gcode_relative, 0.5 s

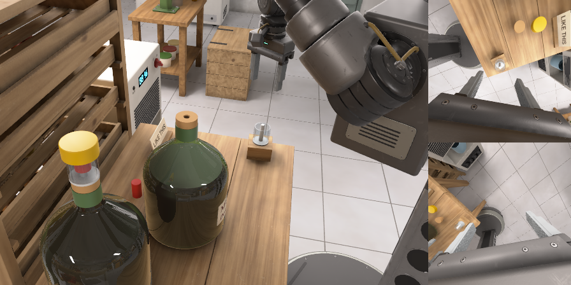R 512 -319 384, 0 0 -100, 0 -100 0, 110. L 375 31 254, -1 1 -100, 99 -13 -1, 69. Base. Camera -75 863 715, 48 -66 -58, -79 -61 5

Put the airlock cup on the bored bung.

T2 G91 G1 X1.4 Y-21.4 Z-97.6 A-0.1 B0.0 C2.5 S69.0
